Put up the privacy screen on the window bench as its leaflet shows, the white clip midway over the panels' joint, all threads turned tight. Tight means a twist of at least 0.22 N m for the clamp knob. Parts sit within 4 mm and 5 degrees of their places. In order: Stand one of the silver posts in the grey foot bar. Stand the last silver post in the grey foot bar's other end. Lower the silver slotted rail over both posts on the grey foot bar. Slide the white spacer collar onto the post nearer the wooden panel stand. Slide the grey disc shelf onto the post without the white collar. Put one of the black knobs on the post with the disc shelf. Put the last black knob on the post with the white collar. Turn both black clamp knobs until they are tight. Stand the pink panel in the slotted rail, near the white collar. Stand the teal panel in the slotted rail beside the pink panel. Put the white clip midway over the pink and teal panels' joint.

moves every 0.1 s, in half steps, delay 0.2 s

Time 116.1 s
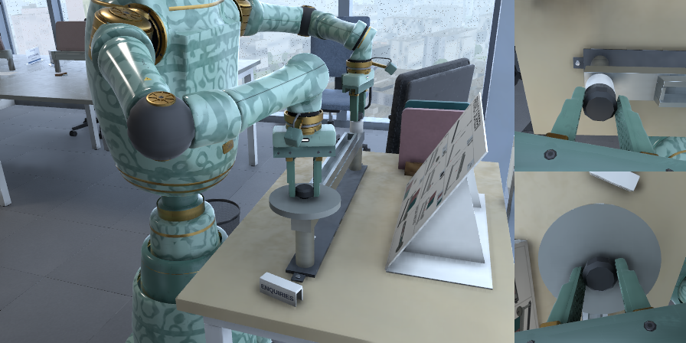C522 R520600461501600500402501518034e466548411 L567600580500600500435500424034e537539647

R500500500500574500500 L495500504501574502500
R500500500500528500500 L495500504501530502500
hold
R500500500500500500500
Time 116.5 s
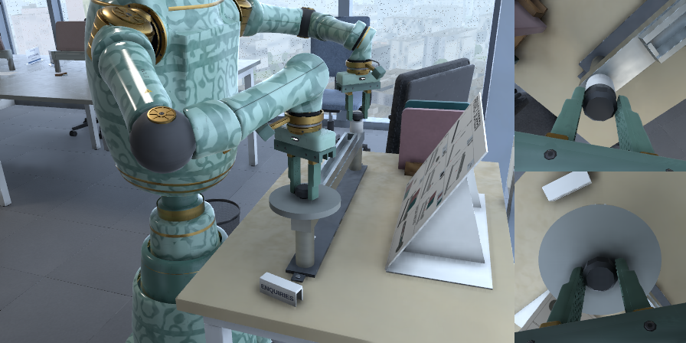C522 R520600461500600500432500573034e466554413 L567600580501600500403500478034e537540647

hold
R500500500500498500514 L497500505501498502513
hold
hold
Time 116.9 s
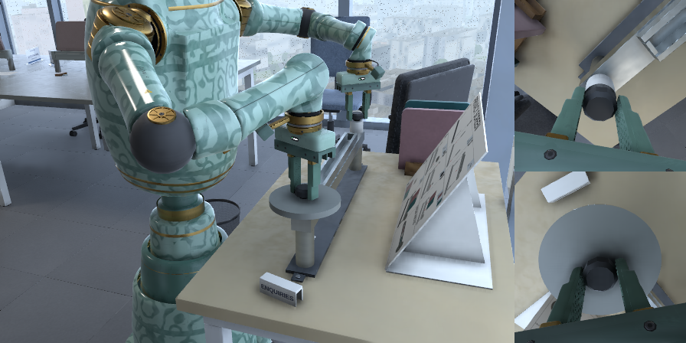C522 R520600460500600500434500575037e466554413 L567600580501600500402500481034e537540647

R498498501500500500500 L498498501
R498498501500492500500 L498498499500492500500
R498498501500450500500 L498498499502450499500
R500498500502404499500 L500500500502404499500
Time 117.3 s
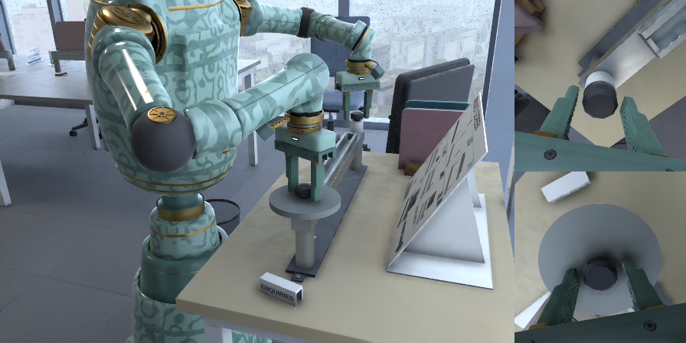C522 R520600461500600500433500575048e466554413 L566600581500600500402500480047e537540647

R500500500502382499500 L500500500499380498500
R498500501500378500500 L500500500499376498500
R498498501500376500500 L498498501500376500500
R498498501502376499500 L500498500502376499500
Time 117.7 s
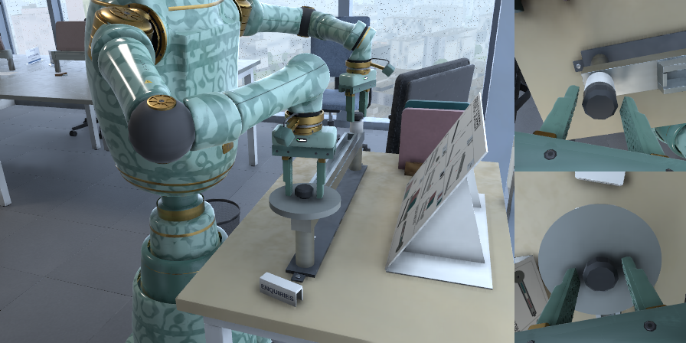C522 R521600460500600500401500517048e466550412 L566600581500600500436500423047e537539647

R500500500502376501500 L500498500501376498500e504486499
R500500500500376500500 L498500501501376498500
R500498500502376499500 L498498501500376500500
R498498501502376499500 L498500501500376500500
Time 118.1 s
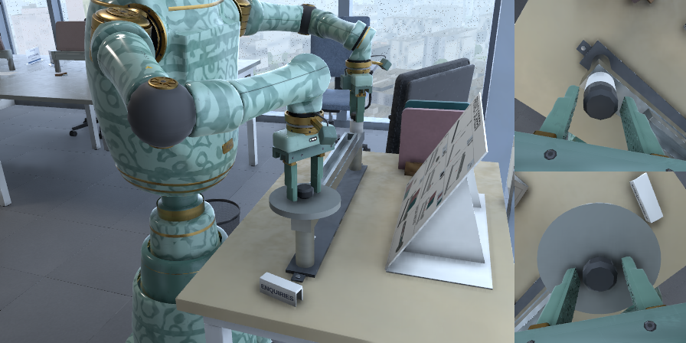C522 R520600461500600500426500433048e467543411 L566600581500600500521500402047e538538647

R498498501502376499500 L500500500499376498500
R498500501500376500500 L500500500499376498500
R500500500500376500500 L500498500500376500500
R500498500502376499500 L500498500500376500500
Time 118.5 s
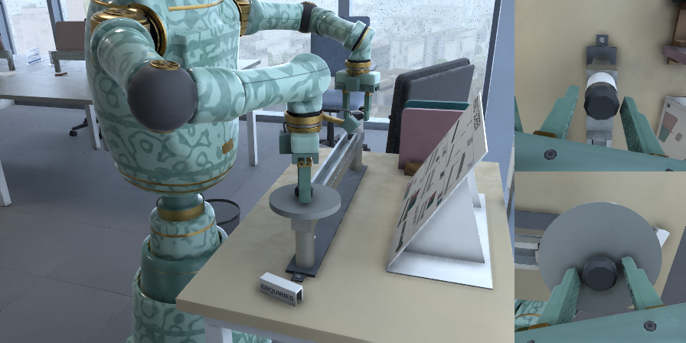C522 R520600461500600500506500400048e468538410 L566600581500600500589500455047e538536647

R500498500502378501500 L500498500500376500500
R498498501502376501500 L498498501502376499500
R498498501502376499500 L498500501502376499500
R500500500502376499500 L498500501499376498500e502488499
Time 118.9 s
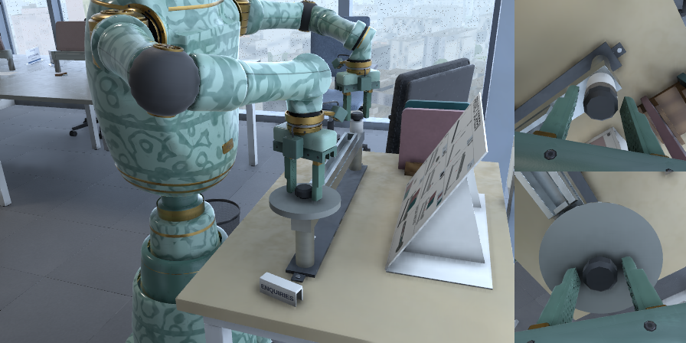C522 R520600461500600500582500443048e470532410 L566600581500600500591500542047e538535647

R500500500500376500500 L500500500499376498500
R498498501500378500500 L500498500500376500500
R498498501502376499500 L500498500500376500500
R498500501502384499460 L498498501499384498460
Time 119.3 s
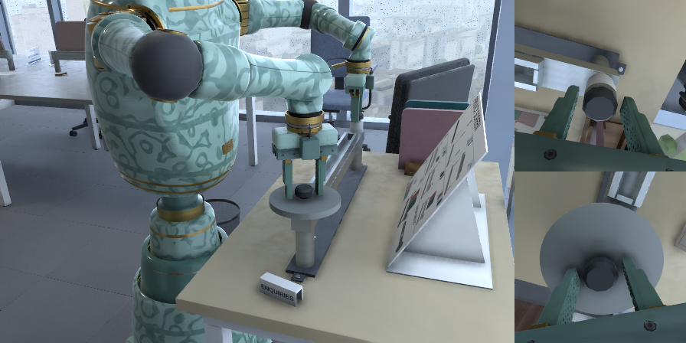C522 R520600461500600500596500529048e471527410 L566600581500600500523500597047e539533647

R500500500500426500460 L498500501500426500460
R500498500500472500460 L498500501500472500464
R499498498500496500490
R499498498500508500490 L499500502500508500500
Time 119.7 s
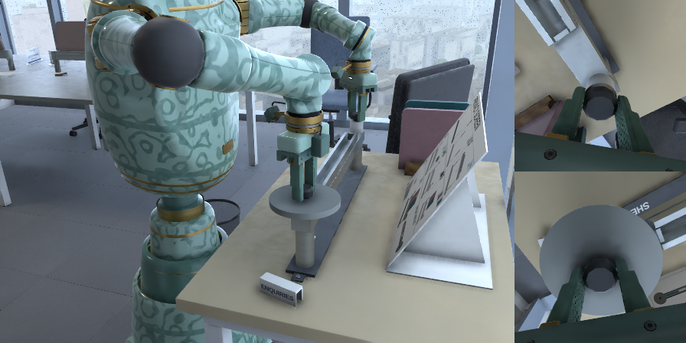C522 R520600461500600500558500582034e472523411 L566600581500600500459500591034e539532647

R499498498498552501490 L499500502500550500500
R499498498498598501500 L499500502500596500500
R499498498498620501500 L499500502500620500500
R499498498498626501500 L499500502501626502500
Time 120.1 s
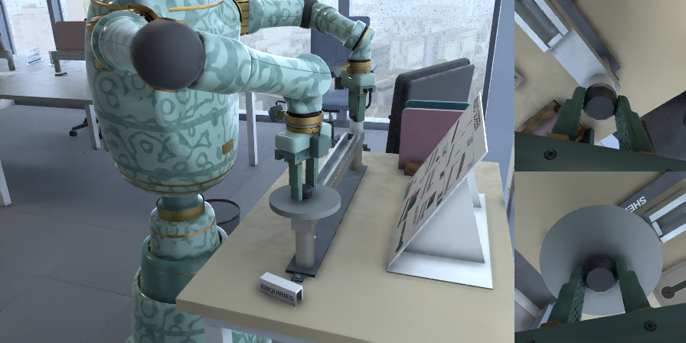C522 R520600461500600500568500573034e472524411 L566600581500600500471500596034e539533647

R499498498498626501500 L499500502501626502500
R498498499499626502500 L498500501501626502500e500500500
R498498499499626502500 L498500501501624502500
R498498499499628502500 L498500501501624502500
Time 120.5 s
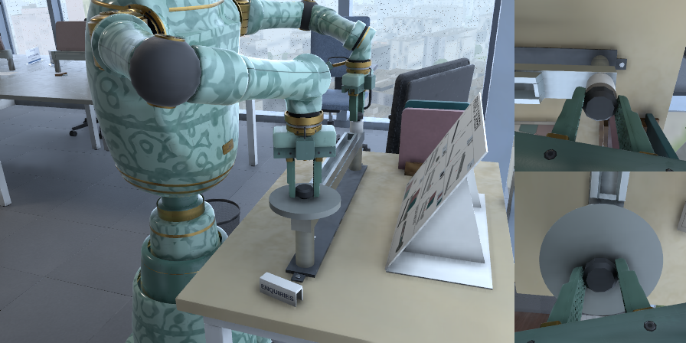C522 R521600461501600500599499485034e470529410 L566600581500600500564500577034e538534647

R498498499499628502500 L498500501501626502500
R498498499499626502500 L498500501499626502500
R498498499498624501500 L498500501499624502500
R498498501498624501500 L496500501501624502500
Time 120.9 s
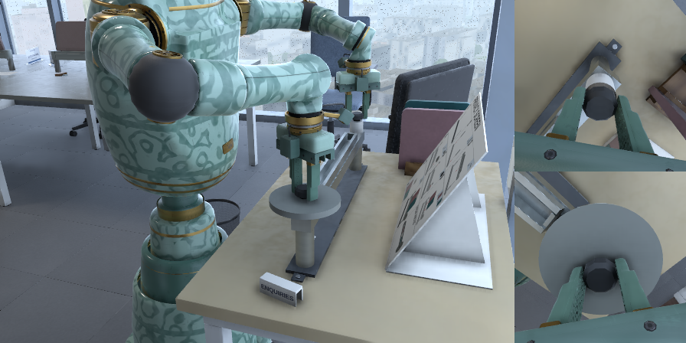C522 R521600461500600500548500412034e469534410 L566600581501600500600499497034e538535647

R498498501498624501500 L496500501501624502500
R498498501498624501500 L496500499501624502500
R498498501498624501500 L496500499501624502500
R498498501498624501500 L496500501502626501500e503500497
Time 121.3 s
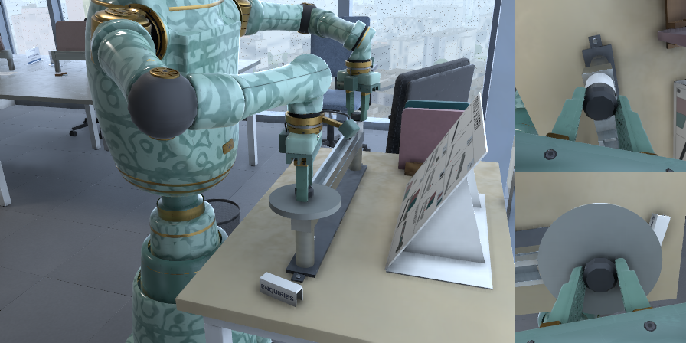C522 R521600461500600501461501408034e468540410 L567600581501600499561499420034e537537648

R498498501496624501500e499520504 L496500501502624501500
R498498501496624501500 L494500502502624501500
R498498501498624501500 L494500502502624501500
R498498501499624502500 L494500502502624501500
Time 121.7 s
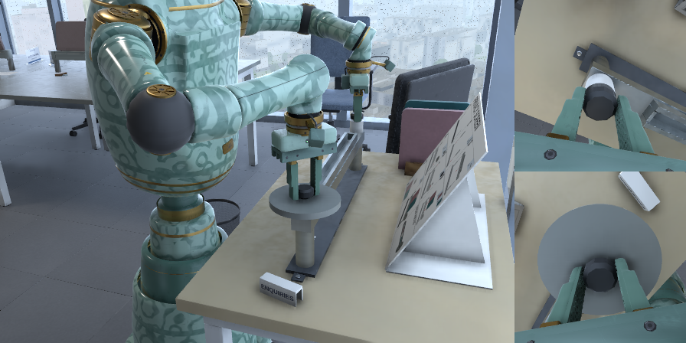C522 R521600460501600500404501473034e467546411 L567600581501600499475499403034e537537647

R498498501499624502500 L495500504502624501500
R499498502501616502500 L495500504502616501500
R501498502500574500500 L497500503502576501500
R501498502500528500500
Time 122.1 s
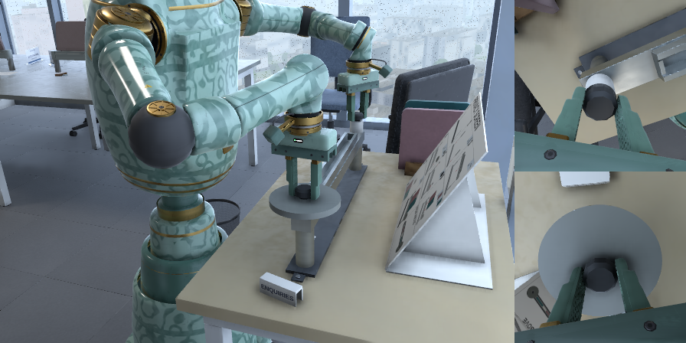C522 R520600460500600499419501558034e466552412 L567600580500600500409500458034e537539647

L497500503500506500500
hold
hold
R501498502500498500514 L497500503500498500514
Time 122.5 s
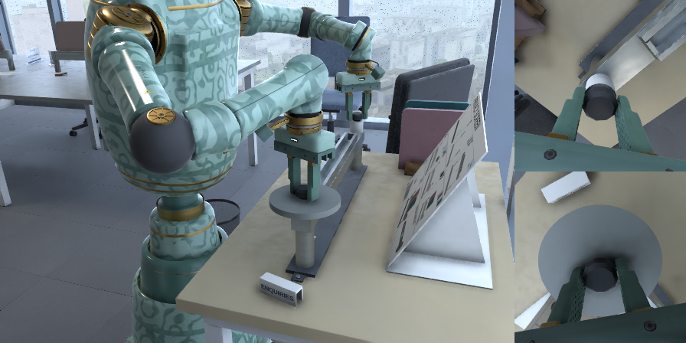C522 R520600460500600499434501575034e466554413 L567600580500600500402500481034e537540647

hold
hold
hold
R498500499500492500500 L500498500500494500500
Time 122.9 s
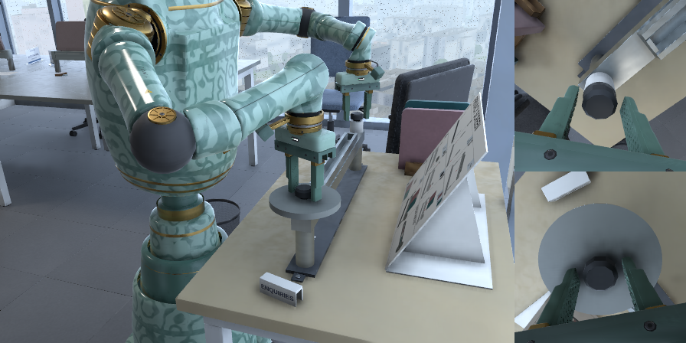C522 R521600461500600499434501575048e466554413 L566600581500600500402500480048e537540647

R498500499500460500500 L500498500500460500500
R498498501502424499500 L498500501500424500500
R500498500502404501500 L498500501502404499500
R500500500501400502500 L500498500502402499500
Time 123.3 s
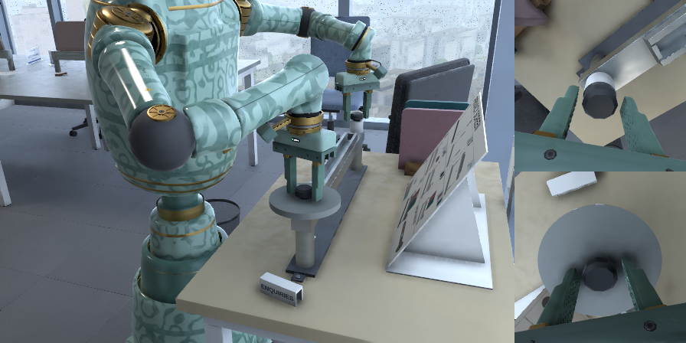C522 R520600461500600499421501561048e466553413 L566600581500600500407500462048e537540647

R500500500500400500500 L500498500500402500500
R498498501502400499500 L500498500499402498500
R498498501502400499500 L498498501499400498500
R498498501502400499500 L498500501500400500500
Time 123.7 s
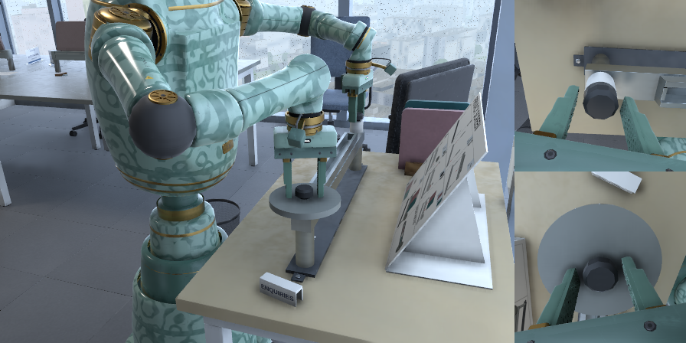C522 R521600461500600500400500493048e467548412 L566600581500600500455500411048e537539647

R500498500500400500500 L500500500502402499500
R500498500500406500460 L500500500502408499460
R500500500500440500460 L500498500500442500460
R498500501502478499460 L498498501500476500460
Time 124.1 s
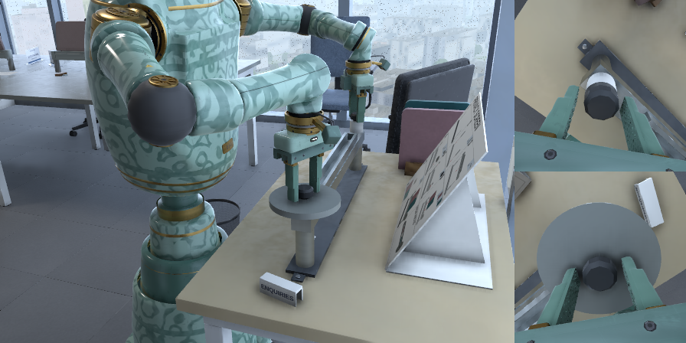C522 R520600461500600500430500429048e468543411 L566600581500600500524500403048e538538647

R500500500500498500490 L499498502500496500490
R500500500500506500490 L499498502500504500490
R500500500499532498490 L499498502500526500490
R500500500499560498500 L499498502500552500500e500498500
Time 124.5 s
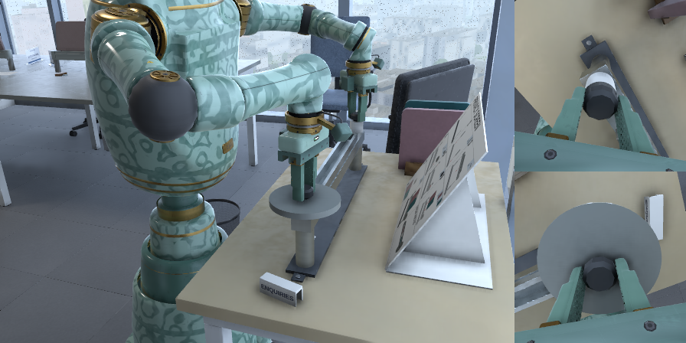C522 R520600461500600500444500417035e468541410 L566600581500600500542500409034e538538647

R500500500500574500500 L499498502500564500500
R500500500500576500500 L499498502500566500500
R500500500500576500500 L499498502500568500500
R500500500498576501500 L499498502500568500500
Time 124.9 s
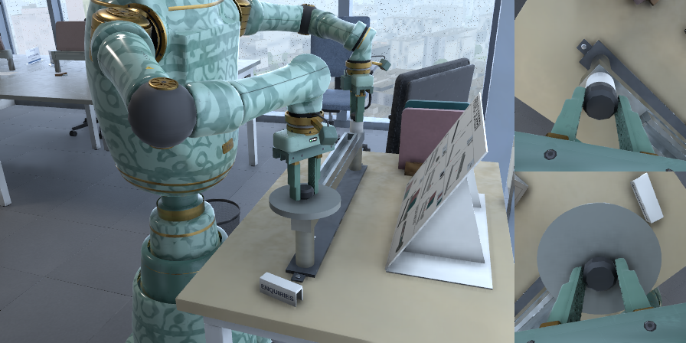C522 R520600461500600500415500447035e467543411 L566600581500600500509500400034e538538647

R500500500498576501500 L499498502500570500500
R500498500498576501500 L499498502500570500500
R500498500500576500500 L498498501500570500500
R499498502499572498500 L498500501500566500500
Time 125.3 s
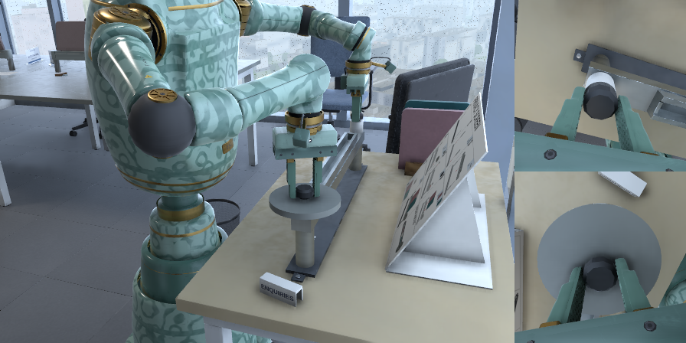C522 R520600461500600500400500499035e467547411 L566600581500600500464500407035e537539647

R500500500499548498500 L500500500500544500500
R500500500
hold
hold
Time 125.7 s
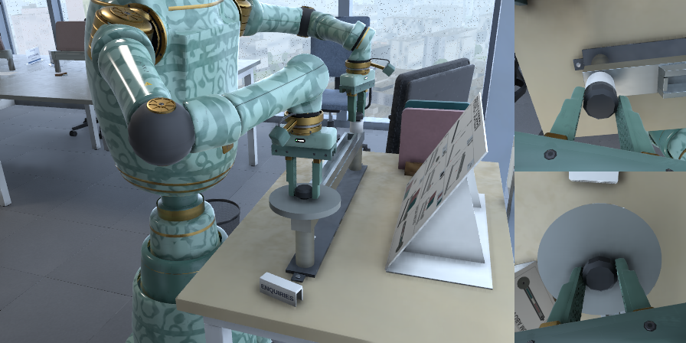C522 R520600461501600500407501536035e466551412 L566600581500600500434500425035e537539647

L498500501500528500500
L500500500501554502500
L500498500501564502500
L499498498500566500500e502496499
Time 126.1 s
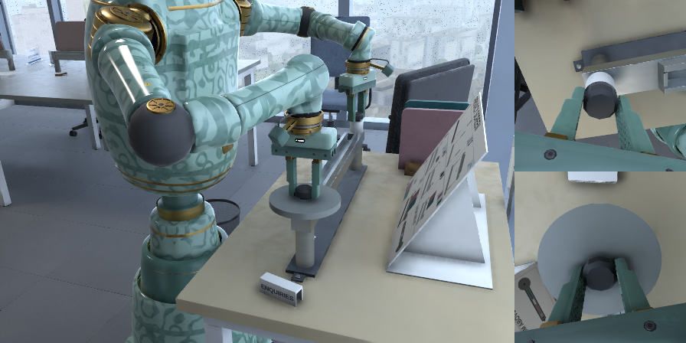C522 R520600461501600500407501538034e466551412 L566600581500600500424500435035e537539647

L498498499500568500500
L498498499500564500500
L498498499500542500500
hold
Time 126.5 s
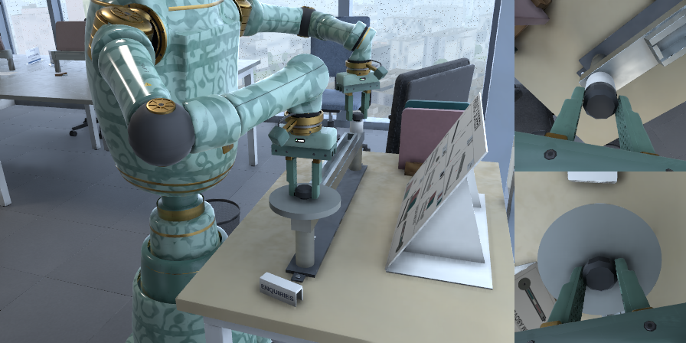C522 R520600461501600500407501538034e466551412 L566600581500600501403500474035e537539647

hold
hold
R498500501500502500520 L498500499498502501519
hold
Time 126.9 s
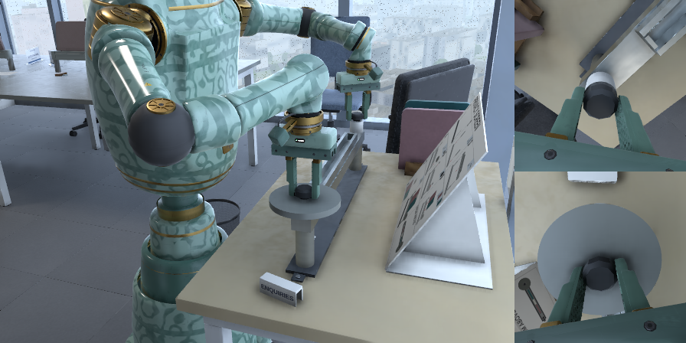C522 R520600461501600500408501538034e466551412 L566600581500600501401501486035e537540647

hold
R500498500
R500492500 L500492500
R499480498 L500480500
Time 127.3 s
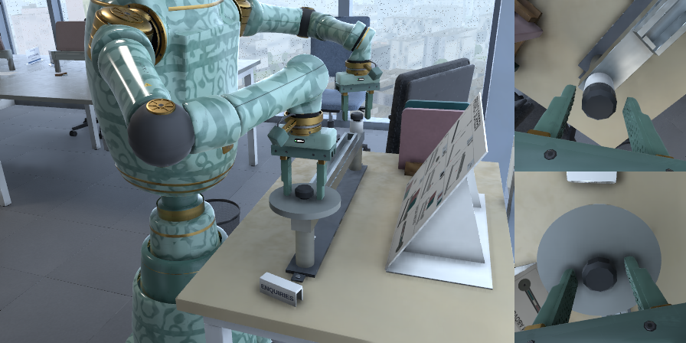C522 R520600461501600500408501539054e466551412 L566600581500600500401500487054e537540647

R495466489 L510464497500492500500
R487454471501500502500 L525448494500480500500
R475458445501500502492 L551444489500464500488
R467474418 L578454481500450500500
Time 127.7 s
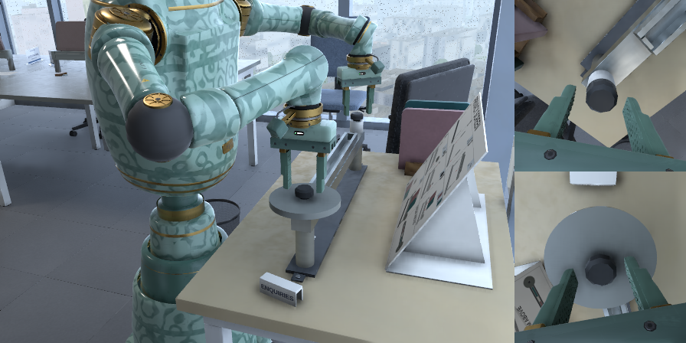C522 R520595459501600500408501539054e466549411 L568595581500600500401500483054e538539647

R461492403 L597468477500440500500
R461504399 L608478478500436500500
R466510414 L611486479500434500500
R476508440 L613494479501434498500
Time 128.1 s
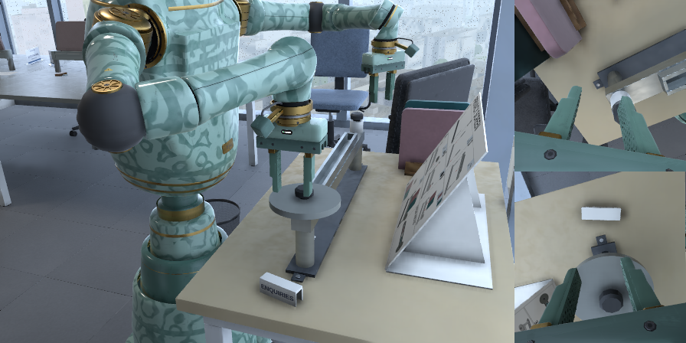C522 R514591444500600500408500539046e452543406 L582587577500600500411500454042e544536639

R486506469 L608502478501436498500
R496502487 L602510480501442498500
R499500496 L581512484501454498500
L552510491501470498500
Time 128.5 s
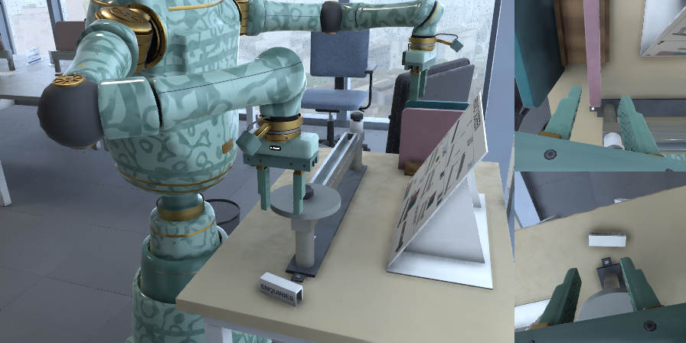C522 R508593431500600500408500539046e441540404 L608585572499600500447499415042e554535623

L528504496501484496500
L512502498501494496500
hold
hold
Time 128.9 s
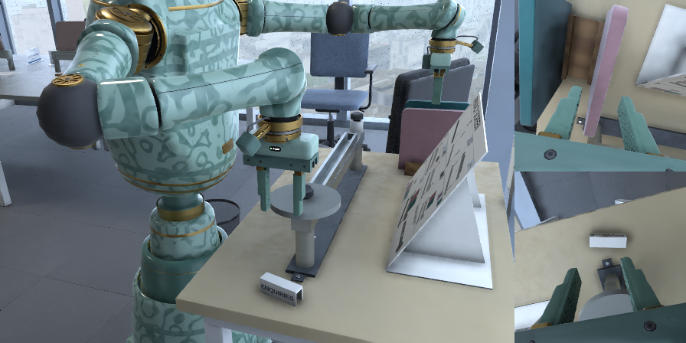C522 R508593430500600500408500539046e441540404 L618587570499600500464500407042e558535610

hold
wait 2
L499500502
hold
hold
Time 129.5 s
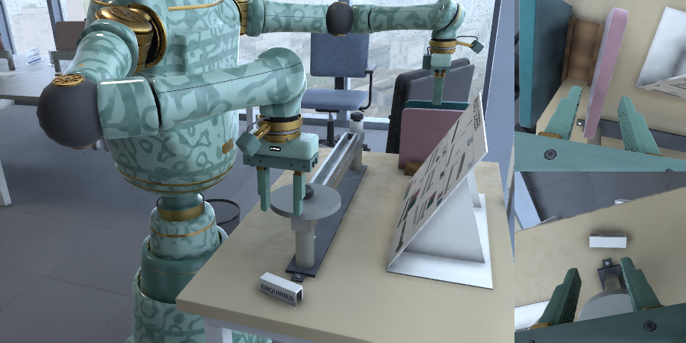C522 R508593430500600500408500539046e441540404 L618587570500600500464500407042e558535610

hold
L500506500
L502516499
L503532497
L503542495
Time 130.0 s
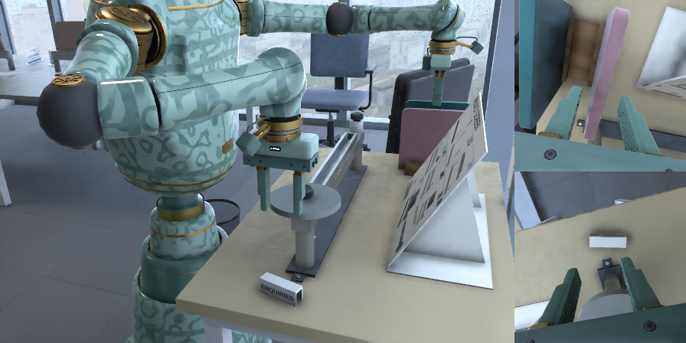C522 R508593430500600500408500539046e441540404 L618588570500600500464500407042e558535610

L503544495
L501540498
L500534500e501510496
L498528501
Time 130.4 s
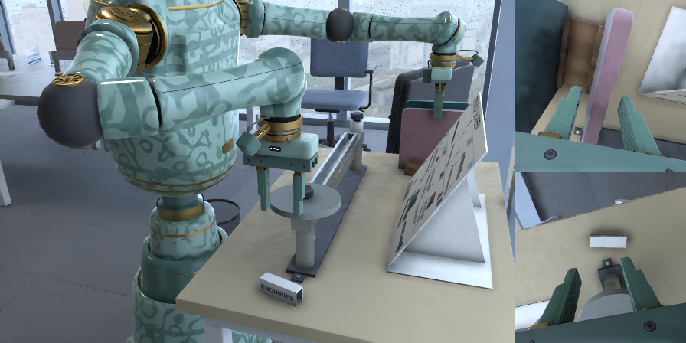C522 R509593430500600500408500539046e441540404 L619597569500600500464500407042e558539608

L500518500
L498512501
hold
L500500500
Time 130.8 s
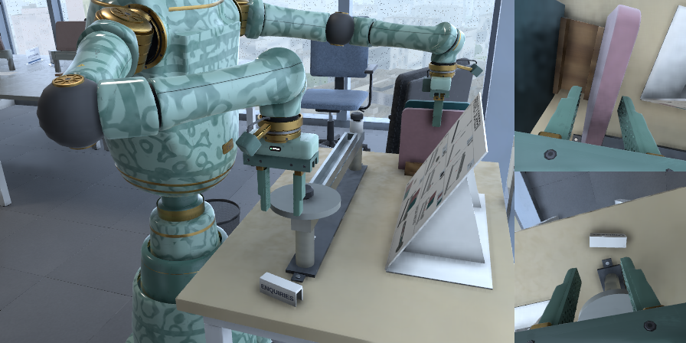C522 R509593430500600500408500539046e441540404 L619602569500600500464500407042e557541607

L500500500
L500500500500500500460
L498498501500500500460
L498498501500500500460
L500498500500500500485
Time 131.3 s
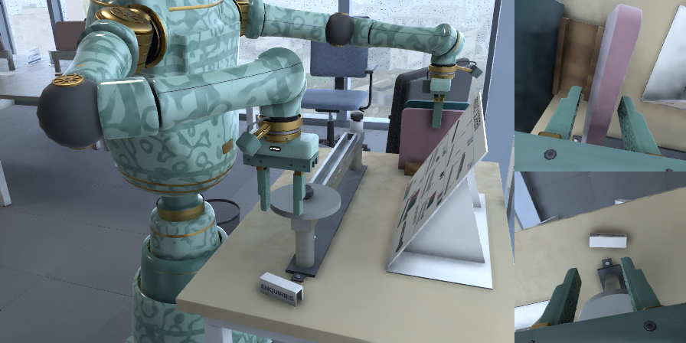C522 R509593430500600500408500539046e441540404 L619603569500600500464500407042e557542607

L500498500
hold
hold
hold
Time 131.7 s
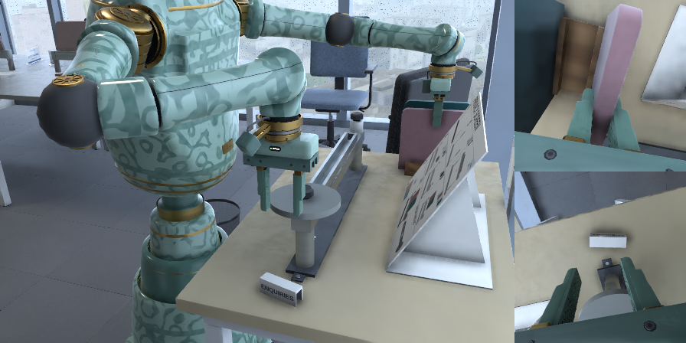C522 R509593430500600500408500539046e441540404 L619603569500600500464500407015e557542607

L498488501
L498476501
L500454500
L500436500
L497422503500502500500
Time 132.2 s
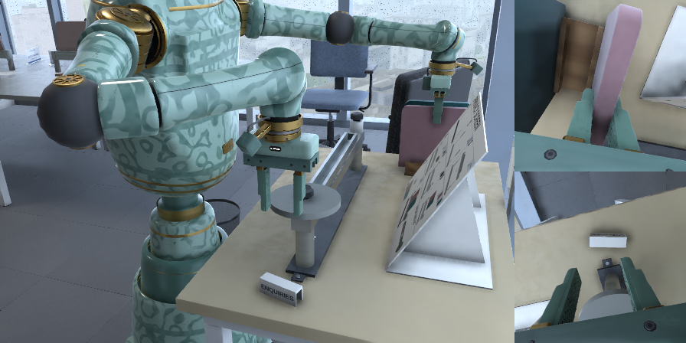C522 R509593430500600500408500539046e441540404 L619600569500600500464500407015e557541608

L492414507499506498500
L484406509499512496500
L474402512499516496500
L461404510499520496500e489454545
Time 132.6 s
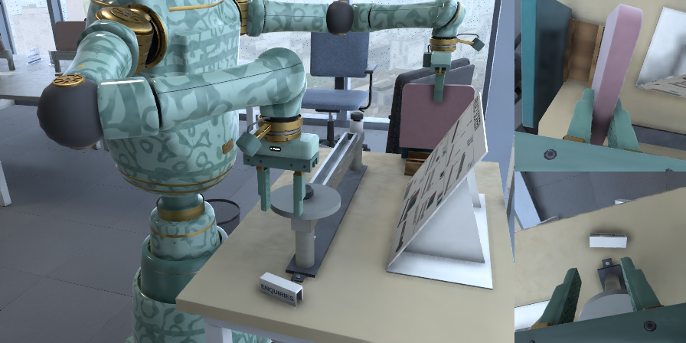C522 R509593430500600500408500539046e441540404 L618583570501600500461501408015e558534610

L449410503497526497500e483454549
L434422490498534499500
L424434477499544498500
L418450464500550500500
